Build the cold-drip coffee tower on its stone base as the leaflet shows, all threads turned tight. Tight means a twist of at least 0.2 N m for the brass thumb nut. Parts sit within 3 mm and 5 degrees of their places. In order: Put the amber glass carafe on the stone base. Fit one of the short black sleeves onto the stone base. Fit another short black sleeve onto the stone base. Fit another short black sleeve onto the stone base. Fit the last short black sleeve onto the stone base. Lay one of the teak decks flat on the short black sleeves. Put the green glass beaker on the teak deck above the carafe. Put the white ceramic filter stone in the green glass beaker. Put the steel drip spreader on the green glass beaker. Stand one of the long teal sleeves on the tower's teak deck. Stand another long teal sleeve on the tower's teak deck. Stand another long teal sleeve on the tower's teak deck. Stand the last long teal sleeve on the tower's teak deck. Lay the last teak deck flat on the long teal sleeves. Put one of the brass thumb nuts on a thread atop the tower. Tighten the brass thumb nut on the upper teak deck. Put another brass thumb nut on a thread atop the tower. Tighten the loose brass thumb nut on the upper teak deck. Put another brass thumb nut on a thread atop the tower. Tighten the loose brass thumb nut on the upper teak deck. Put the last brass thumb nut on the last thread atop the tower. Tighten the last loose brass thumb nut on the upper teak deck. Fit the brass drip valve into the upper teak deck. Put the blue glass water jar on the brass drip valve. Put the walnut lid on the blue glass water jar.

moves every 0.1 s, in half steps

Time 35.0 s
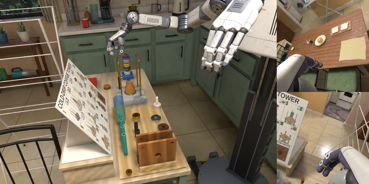C532 R466612536502594467401497487023t515529624i524566625m506566625r490540566l479539559e568582570 L549553371500600500577500564096t515512623i521394624m504394625r487393622l472396602e632528337

R522508377503502501500e499502498
R523514379503500501500
R524518380504498500500
R525524382507498500500
R527530383509498499500
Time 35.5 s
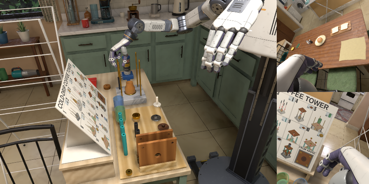C532 R471615510502595470401497486024t515528624i524566625m506566625r490540566l479539560e565583569 L549553371500600500577500564096t515512623i521394624m504394625r487393622l472396602e632528337

R530536384509496499500
R531540385510494501500
R531546390510494501500
R532552392512492500500
R533560396512492500500
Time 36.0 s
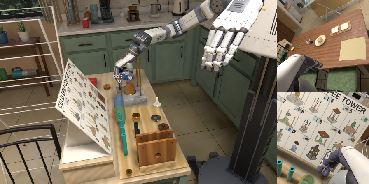C532 R479627480502598480402499481024t515528624i524566625m506566625r490540566l479539560e555586561 L549553371500600500577500564096t515512623i521394624m504394625r487393622l472396602e632528337

R536566401514490501500
R537574403514490501500
R535578408515488503500
R535584416514488504500
R532592424514488504500
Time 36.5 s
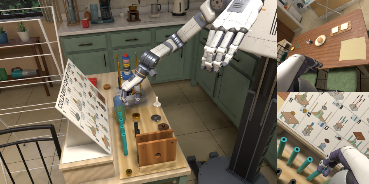C532 R487646458502600493404499472024t515528624i524566625m506566625r490540566l479539560e551600544 L549553371500600500577500564096t515512623i521394624m504394625r487393622l472396602e632528337

R529592437514488504500
R518584460511488503500
R511560480508492502500
R506532494
R502508499
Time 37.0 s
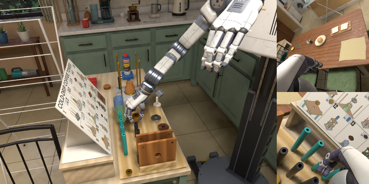C532 R491661451500600500406500466024t515528624i524566625m506566625r490540566l479539560e553608533 L549553371500600500577500564096t515512623i521394624m504394625r487393622l472396602e632528337

hold
hold
R498514501
R498526501t500504500i500495500m500495500
R500534500
R500532500t500504500i500495500m500495500
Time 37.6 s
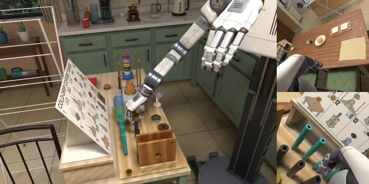C532 R491665451500600500406500466018t515530624i524562625m506563625r490540566l479539560e554609533 L549553371500600500577500564096t515512623i521394624m504394625r487393622l472396602e632528337

R500522500t500503500i500495500m500495500
Rt500503500i500495500m500495500
Rt500499500i500499500m500499500
Rt501508498i499497499m500498499r500500499l500500499
Rt502517494i498494497m500494496r500500497l500500497
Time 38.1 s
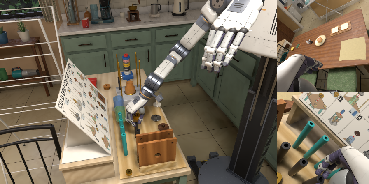C532 R491667451500600500406500466013t515531624i524559626m506559626r490540566l479539560e555609532 L549553371500600500577500564096t515512623i521394624m504394625r487393622l472396602e632528337

R500488500t502522492i498490496m499491495l501500497
R500464500m499491495r500500497
R500438500i498489496m499490496r500500497l501501497e480482514
R500420500r500500497
R495408512500498500500r500500497l500500498
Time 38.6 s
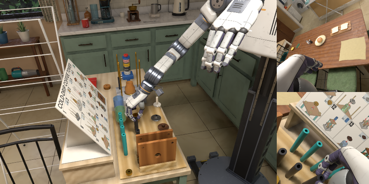C532 R491657451500600500406500466009t516535623i524558625m505559625r490540561l479540555e552607534 L549553371500600500577500564096t515512623i521394624m504394625r487393622l472396602e632528337

R489400529499498498500r500500497l500500498
R480400550498498497500
R475404570496498498500
R470414584r499501498l500501498
R469422591
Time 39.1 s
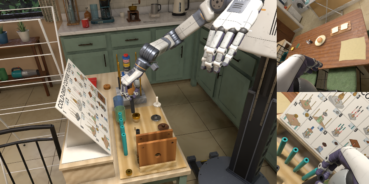C532 R486634464501600498406500465009t516535623i524558625m505558625r490540558l479540552e547594548 L549553371500600500577500564096t515512623i521394624m504394625r487393622l472396602e632528337

R469428594499502498500
R470430596t501519493r500502499l500501499
R470434596
R470436596500502500500
R469436599502504499500
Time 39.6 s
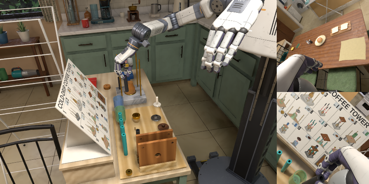C532 R479619485502600497406501465009t516535623i524558625m505558625r490542556l478541551e550575564 L549553371500600500577500564096t515512623i521394624m504394625r487393622l472396602e632528337

R471436602502506499500
R472438604502506499500
R472442604502506499500
R470442605503506501500
R472442604503506501500t500518493r500501499
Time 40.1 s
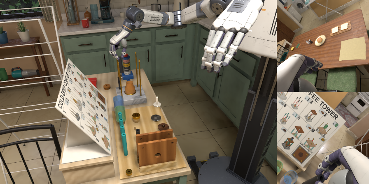C532 R472603512502600498405501470009t515535623i524558625m505559625r490542556l478541551e558575569 L549553371500600500577500564096t515512623i521394624m504394625r487393622l472396602e632528337

R477452596503508501500
R481464583503506501500
R487480558503504501500
R494490529
R498498508
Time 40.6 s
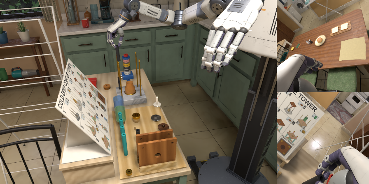C532 R468595530502600499403501474009t515535623i524558625m505559625r490543556l478542550e559576570 L549553371500600500577500564096t515512623i521394624m504394625r487393622l472396602e632528337

hold
hold
hold
hold
R502504499502500503500
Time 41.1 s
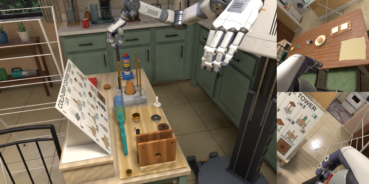C532 R468595530501600500403501474009t515535623i524558625m505559625r490543556l478542550e559576570 L549553371500600500577500564096t515512623i521394624m504394625r487393622l472396602e632528337

R502510499502502508500m501489495e516508504
R503514498501502509500
R503514501
R500512500
R500514500500504500500
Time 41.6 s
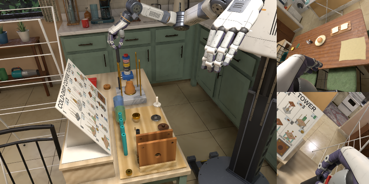C532 R468597529496600500403497475009t515534623i524558625m507559625r490543556l478542550e562578570 L550552371500600500577500564096t515512623i521394624m504394625r487393622l472396602e632528337

R498500501500500500500
R499500503499500498500
hold
hold
hold
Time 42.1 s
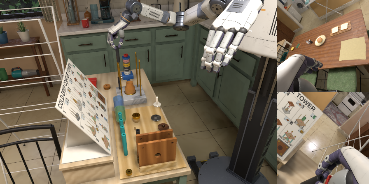C532 R468597530497600500403497475009t515534623i524558625m507559625r490543556l478542550e562578570 L549553371500600500577500564096t515512623i521394624m504394625r487393622l472396602e632528337

hold
R500496500502502499500
R498494501
R498492501
R500496500
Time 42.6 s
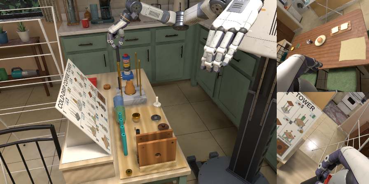C532 R468596530497600501403498476009t515534623i524558625m507559625r490543556l478541550e562577570 L549553371500600500577500564096t515512623i521394624m504394625r487393622l472396602e632528337

hold
hold
hold
R500502500501498502500
R502502499505498504500
R502506499506498506500
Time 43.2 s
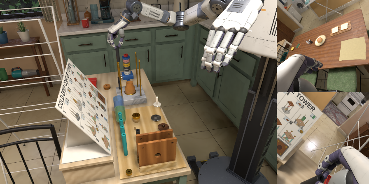C532 R468596530496600502403497475009t515534623i524558625m507559625r490543556l478542550e562578570 L549553371500600500577500564096t515512623i521394624m504394625r487393622l472396602e632528337

R502510499
R500512500
R500512500500502500500t502519493m498489494
R499512498500510500500
R499514498500522500500
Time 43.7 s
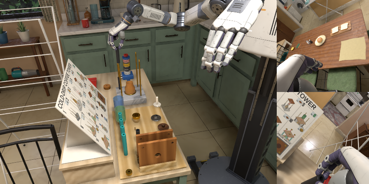C532 R468599530494600503403495477009t515535623i524558625m505558625r490543556l478542550e563579570 L549553371500600500577500564096t515512623i521394624m504394625r487393622l472396602e632528337

R499512498500532500500
R500512500500536500500
R500510500500530500500
hold
R500500500500498500500
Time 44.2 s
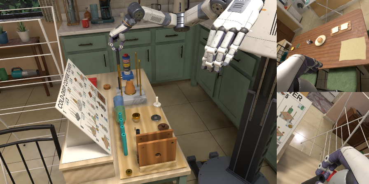C532 R468601529495600504400495500008t515535623i524558625m505558624r490543556l478542550e562579569 L549553371500600500577500564096t515512623i521394624m504394625r487393622l472396602e632528337

R498500501
hold
hold
hold
hold
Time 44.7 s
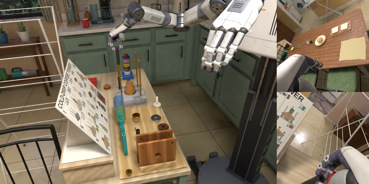C532 R468600530495600504400495497009t515535623i524558625m505558624r490543556l478542550e562579569 L549553371500600500577500564096t515512623i521394624m504394625r487393622l472396602e632528337

hold
R500504500500488500500
R501506502500472500500
R499508503500462500500
R499510503500460500500
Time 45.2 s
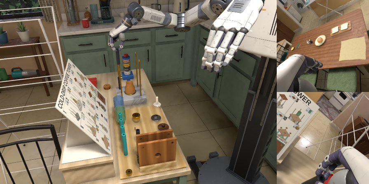C532 R468601529494600503402495483008t515535623i524558625m505558624r490543556l478542550e563580570 L549553371500600500577500564096t515512623i521394624m504394625r487393622l472396602e632528337

R499510503500470500500
R498500501500512500500
R498500501500524500500t501518494
R499502498500518500500
hold
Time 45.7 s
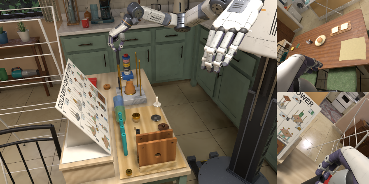C532 R468600529494600503402495482008t515535623i524558625m505558624r490543556l478541550e564580570 L549553371500600500577500564096t515512623i521394624m504394625r487393622l472396602e632528337

R500502500
hold
R498502501500508500500
R498506501500522500500
R499508498500534500500
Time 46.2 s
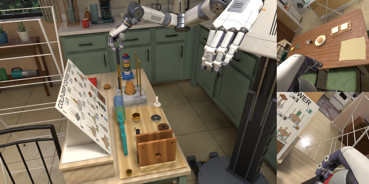C532 R468600530494600504401495488008t515535623i524558625m505558624r490543556l478542550e563580569 L549553371500600500577500564096t515512623i521394624m504394625r487393622l472396602e632528337

R499508498500540500500
R499510498500536500500
R498500501500488500500
hold
hold
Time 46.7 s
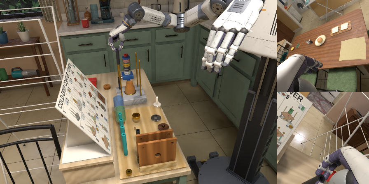C532 R468600529495600504400495497009t515535623i524558625m505558624r490543556l478541550e562580569 L549553371500600500577500564096t515512623i521394624m504394625r487393622l472396602e632528337

hold
hold
Rt500518493i497489496m501490495
R500504500500494500500
R499506503500480500500
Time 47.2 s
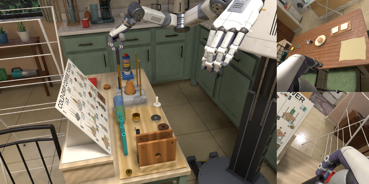C532 R468600529494600504400495495009t515534623i523558625m506559625r490543556l478541550e562580569 L549553371500600500577500564096t515512623i521394624m504394625r487393622l472396602e632528337

R499508503502466499500
R499510503502460499500
R501510502500466500500
hold
hold
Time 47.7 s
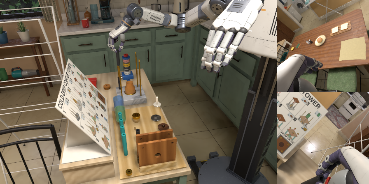C532 R468602530494600503404495471009t514534623i523557625m507559625r490543556l478541550e564581570 L549553371500600500577500564096t515512623i521394624m504394625r487393622l472396602e632528337

R500498500
R500498500500500500500
R500504500
R498526501496502498500
R499552503491506496500t502519493i498490496
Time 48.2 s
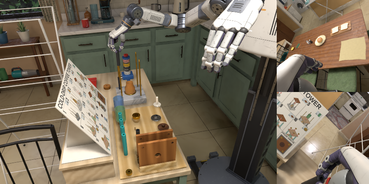C532 R468602530494600503405495470009t514534623i523557625m507559625r490543556l478541550e565581569 L549553371500600500577500564096t515512623i521394624m504394625r487393622l472396602e632528337

R499568503481510495500
R500572504475510493500e524532489
R500570504471510494500e523532487
R499568505469510495500
R500570504469510495500
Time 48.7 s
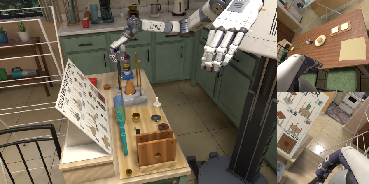C532 R468620530499598483402495479010t514534623i523558625m507560625r490543556l478542550e570589566 L549553371500600500577500564096t515512623i521394624m504394625r487393622l472396602e632528337

R500574504471510494500
R499580503476512495500
R501590502483514498500t503519493
R501594502491514501500
R502594499497514499500
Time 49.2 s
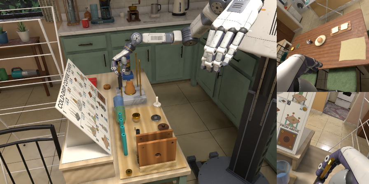C532 R468638530499594466401495489010t514534623i523558625m507559624r490543556l478542550e574598560 L549553371500600500577500564096t515512623i521394624m504394625r487393622l472396602e632528337

R502592499500514500500
R501586497500514500500
R502568499500512500500
R502542499500508500500t502515495i499492497m499491496
R502520499t501505499i500497499m500497499
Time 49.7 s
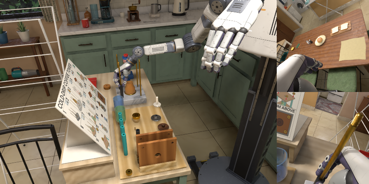C532 R468658530496594466400495500010t514534623i523558625m507559624r490543556l478542550e576605553 L549553371500600500577500564096t515512623i521394624m504394625r487393622l472396602e632528337

R500508500t500499500i500501500m500501500
Rt500497500i499503500m500503500
Rt500495500i500505500m500505500
Rt500493500i500508500m500507501r500498504l500499503
R500500500t501496501i500507500
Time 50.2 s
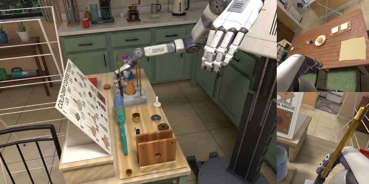C532 R468659530496594466400495500021t514528624i524564625m507565625r490542556l478541551e576605553 L549553371500600500577500564096t515512623i521394624m504394625r487393622l472396602e632528337

Ri500504500r500498507l501498506
R500484500i500501500l500499503
R500454500r500500504
R500420500r500500502l500500502
R500396500r500500502
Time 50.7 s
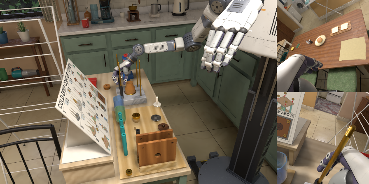C532 R468652530495594466400495501026t515526625i524568625m507568625r490541564l478539556e576604555 L549553371500600500577500564096t515512623i521394624m504394625r487393622l472396602e632528337

R500382500r500500502
R498374501l501500502
R500378500
R500382500
R500406493
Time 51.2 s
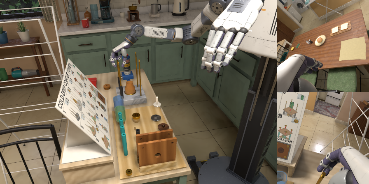C532 R468625530495594466400495501026t515526625i524568625m507568625r490541566l479539559e574596562 L549553371500600500577500564096t515512623i521394624m504394625r487393622l472396602e632528337

R503440485502500499500
R511484459506500499500t500501500i500499500m500499500
R518518427511500498500
R526540400515500498500
R529548389515498498500
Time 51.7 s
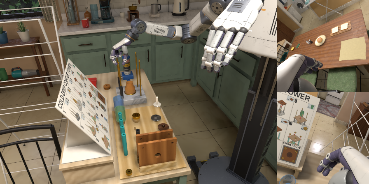C532 R471619518496596472400496501025t515527625i524567625m507567625r490541566l479539559e571595562 L549553371500600500577500564096t515512623i521394624m504394625r487393622l472396602e632528337

R529550386516494500500
R529552389516490500500
R530552391516488500500
R530552391515484498500
R530554391513482499500e466520457
